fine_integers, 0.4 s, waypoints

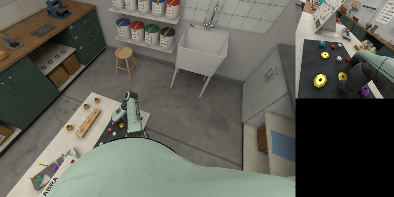R 538 40 20, -16 0 -99, -5 100 0, 16, tips 19 31 149, 20 79 150, 8 52 82, -13 49 73. Base. Camera 98 -23 953, 53 -18 -83, -32 -95 0
53766,4004,2013,748,-29821,-4,1599,1934,3053,14887,2047,7943,15045,827,5182,8207,-1346,4899,7274,0,0,0

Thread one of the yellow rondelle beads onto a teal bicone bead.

53896,5193,4518,965,-29723,21,195,1960,3698,14776,2125,7326,14915,822,5202,8067,-1345,4972,7127,35,0,-1
